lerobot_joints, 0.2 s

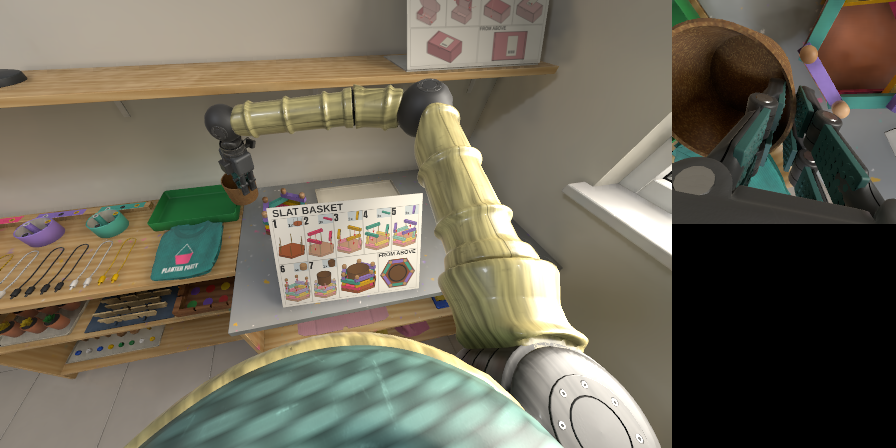R joints 104 23 78 93 -87 -78 -50, 801 47 190, 19 2 -98, -85 -50 -17, 11. Torso joints 588. Base. Head -20 47. Camera 125 -28 656, 64 -23 -73, -34 -94 0
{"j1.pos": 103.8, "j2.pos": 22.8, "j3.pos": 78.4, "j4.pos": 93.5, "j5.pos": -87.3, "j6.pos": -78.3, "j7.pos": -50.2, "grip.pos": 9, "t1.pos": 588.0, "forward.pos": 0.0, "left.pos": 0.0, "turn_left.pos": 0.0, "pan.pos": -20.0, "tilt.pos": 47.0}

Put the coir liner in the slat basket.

{"j1.pos": 105.2, "j2.pos": 26.0, "j3.pos": 78.8, "j4.pos": 96.9, "j5.pos": -86.7, "j6.pos": -78.5, "j7.pos": -59.6, "grip.pos": 8, "t1.pos": 588.2, "forward.pos": 0.0, "left.pos": 0.0, "turn_left.pos": 0.0, "pan.pos": -20.0, "tilt.pos": 47.0}
